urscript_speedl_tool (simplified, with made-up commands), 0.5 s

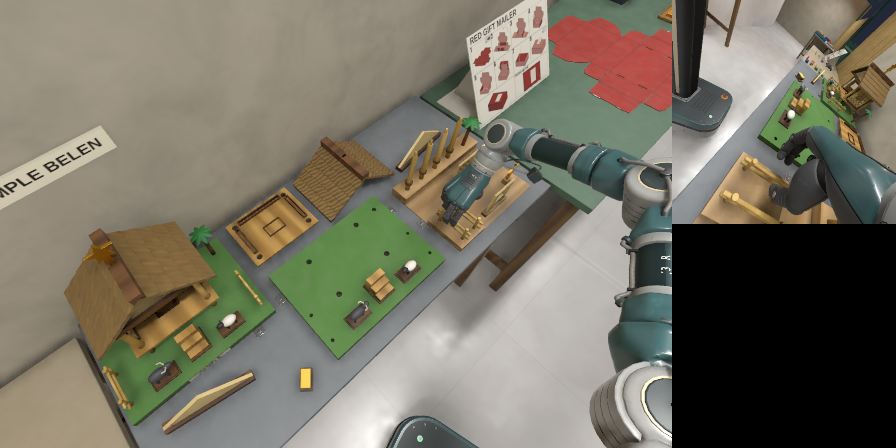R 298 807 504, 0 100 0, -75 0 -66, 35, tips 15 22 124, 24 71 125, 7 71 126, -10 40 66, -22 39 60. Base. Camera 897, -2 86 51, 100 2 0

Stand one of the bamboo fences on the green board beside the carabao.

speedl(in_tool([-0.002, 0.002, 0.020, 0.00, 0.00, 0.00]), a=5)
rq_move(190)
set_thumb([0.000, 0.010, 0.000])
set_index([0.000, -0.010, 0.000])
set_middle([0.000, -0.012, 0.000])
set_ring([0.000, 0.000, 0.000])
set_little([0.000, 0.000, 0.000])
set_base([0.000, 0.000, 0.000])
